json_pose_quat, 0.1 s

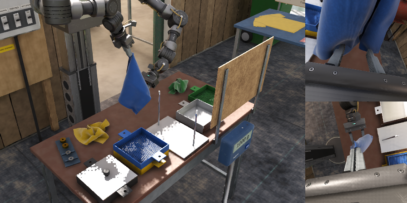R 423 -36 376, 0 42 -91, 100 0 0, 2. L 426 11 135, 1 -91 -41, -100 -1 -1, 55. Base. Camera 1512 -998 1049, -58 60 -55, 72 70 1
{"right": {"position": [0.423, -0.036, 0.376], "rotation": [0.152, -0.691, -0.690, -0.154], "gripper": 0.002}, "left": {"position": [0.426, 0.011, 0.135], "rotation": [0.382, 0.594, -0.593, 0.388], "gripper": 0.055}, "base": [0.000, 0.000, 0.000]}

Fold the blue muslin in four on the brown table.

{"right": {"gripper": 0.000}, "left": {"position": [0.426, 0.010, 0.135]}, "base": [0.000, 0.000, -0.001]}
